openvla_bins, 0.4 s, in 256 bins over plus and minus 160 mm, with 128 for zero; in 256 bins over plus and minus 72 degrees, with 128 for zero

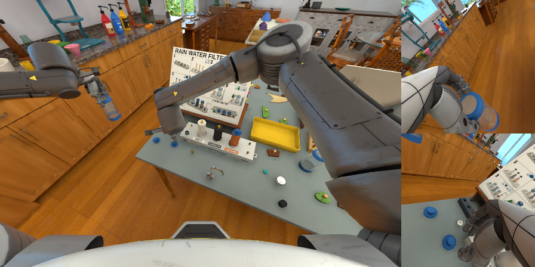R -125 12 647, 0 64 77, -18 -76 63, 32, tips 15 26 134, 25 75 136, 7 75 135, -11 43 71. L -439 -154 604, 0 64 77, 34 72 -60, 51, tips 13 -16 134, 26 -84 136, 7 -82 135, -11 -47 60. Base. Head 0 50. Camera 592, 0 -64 -77

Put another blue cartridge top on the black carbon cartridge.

127 129 129 128 128 128 79 128 128 128 128 128 128 128 128 128 128 128 128 128 128 128 128 128 128 88 128 127 129 128 128 128 128 128 128 128 128 128 128 128 128 128 128
